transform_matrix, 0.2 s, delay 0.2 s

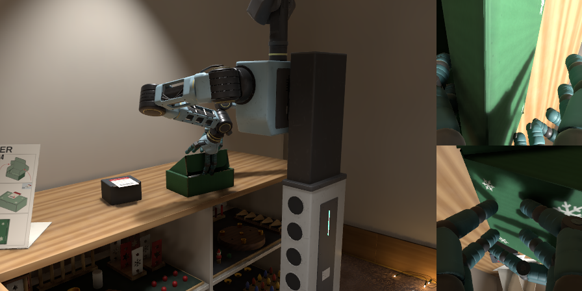R 453 -54 904, -1 42 -91, -99 13 7, 21, tips 18 -19 131, 19 19 131, -19 19 131, -19 -19 131. L 427 21 873, 60 2 -80, 80 1 60, 112, tips 19 66 131, 19 -66 131, -19 -67 131, -19 66 131. Base. Camera -744 1054 1230, 70 -69 -18, -70 -72 0
right matrix: -0.149 -0.989 -0.010 0.453 -0.897 0.131 0.421 -0.054 -0.415 0.071 -0.907 0.904; gripper: 0.021; thumb: 0.018 -0.019 0.131; index: 0.019 0.019 0.131; middle: -0.019 0.019 0.131; ring: -0.019 -0.019 0.131
left matrix: -0.016 0.801 0.599 0.427 1.000 0.008 0.015 0.021 0.007 0.599 -0.801 0.873; gripper: 0.112; thumb: 0.019 0.066 0.131; index: 0.019 -0.066 0.131; middle: -0.019 -0.067 0.131; ring: -0.019 0.066 0.131
base: 0.000 0.000 0.000

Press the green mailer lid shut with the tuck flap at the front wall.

right matrix: -0.150 -0.989 -0.010 0.444 -0.896 0.132 0.424 -0.052 -0.417 0.073 -0.906 0.891; gripper: 0.038; index: 0.019 0.035 0.134
left matrix: 0.038 0.801 0.597 0.423 0.999 -0.033 -0.020 0.021 0.003 0.597 -0.802 0.875; middle: -0.019 -0.060 0.134; ring: -0.019 0.067 0.131
